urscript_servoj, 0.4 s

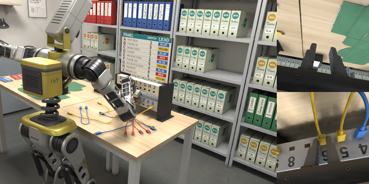R joints 29 22 -31 101 9 -86 42, 549 -192 91, 59 -10 -80, 17 98 0, 15. L joints 68 101 -78 129 76 -53 24, 379 379 185, 49 -9 -87, 18 98 0, 29. Torso joints 443. Base. Camera -806 -940 647, 84 46 -30, 50 -86 7
servoj([0.5075, 0.3755, -0.5486, 1.7581, 0.1602, -1.5061, 0.7286]) # right
rq_move(221) # right
servoj([1.1943, 1.7541, -1.3559, 2.2534, 1.3188, -0.9188, 0.4159]) # left
rq_move(188) # left
set_torso([0.443])
set_base([0.000, 0.000, 0.0000])

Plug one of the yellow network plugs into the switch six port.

servoj([0.5048, 0.3778, -0.5472, 1.7703, 0.1607, -1.5152, 0.7298]) # right
rq_move(195) # right
set_base([0.000, 0.000, -0.0001])
